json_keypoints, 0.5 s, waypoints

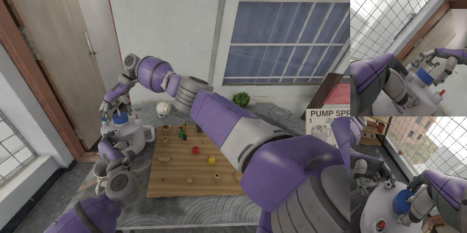R 664 -239 179, 0 1 -100, 28 96 1, 70, tips 15 4 124, 23 89 126, 6 89 125, -10 40 66. L 594 -200 132, 61 -78 -13, -79 -58 -20, 41, tips 15 -8 125, 15 -86 125, 6 -44 75, -10 -40 66. Base. Head -48 31. Camera 183 -67 441, 58 -64 -51, -74 -67 0
{"right": {"points": [663.3, -240.2, 299.4, 650.8, -282.2, 179.0, 676.4, -196.1, 179.8], "thumb": [15.1, 4.4, 124.1], "index": [23.3, 89.2, 125.6], "middle": [5.8, 89.3, 125.3], "ring": [-9.8, 40.2, 65.8]}, "left": {"points": [520.9, -106.4, 147.7, 569.5, -218.2, 126.2, 618.0, -182.7, 138.2], "thumb": [15.4, -8.3, 124.7], "index": [15.4, -85.6, 125.4], "middle": [6.1, -43.6, 74.7], "ring": [-10.2, -40.1, 66.0]}, "base": [0.0, 0.0, 0.000], "head": [-0.838, 0.535]}

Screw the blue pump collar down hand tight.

{"right": {"points": [663.3, -239.0, 299.4, 652.3, -281.8, 179.3, 673.7, -195.3, 179.6], "thumb": [15.0, 4.6, 124.1], "index": [23.4, 89.7, 125.6], "middle": [5.8, 89.5, 125.3], "ring": [-9.8, 40.2, 65.2]}, "left": {"points": [521.2, -106.5, 146.2, 569.9, -218.2, 124.6, 617.7, -183.2, 136.0], "thumb": [15.3, -8.4, 124.7], "index": [13.2, -84.3, 125.1], "middle": [6.1, -43.6, 74.8], "ring": [-10.4, -40.1, 65.9]}, "head": [-0.836, 0.535]}
